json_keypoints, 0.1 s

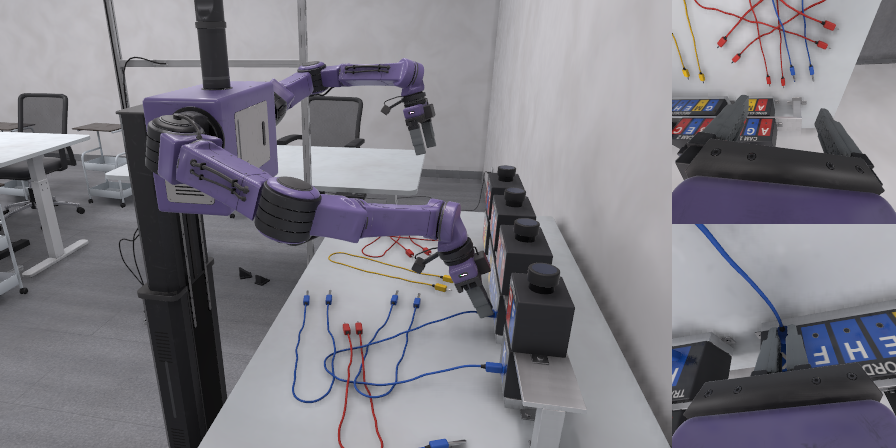R 662 -150 906, 47 0 -88, 0 100 0, 13. L 507 380 1115, 28 -8 -96, 24 97 0, 94. Base. Camera 562 -1085 1446, -20 91 -37, 98 21 -1
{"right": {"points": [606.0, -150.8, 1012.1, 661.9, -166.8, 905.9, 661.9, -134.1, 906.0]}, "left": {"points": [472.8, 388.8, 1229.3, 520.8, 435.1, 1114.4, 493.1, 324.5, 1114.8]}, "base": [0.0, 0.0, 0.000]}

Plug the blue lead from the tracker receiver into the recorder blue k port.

{"right": {"points": [605.1, -150.7, 1013.0, 661.0, -173.2, 906.7, 661.0, -127.6, 906.9]}, "left": {"points": [472.1, 388.7, 1229.6, 520.2, 435.0, 1114.7, 492.5, 324.4, 1115.2]}, "base": [0.2, 0.0, 0.000]}
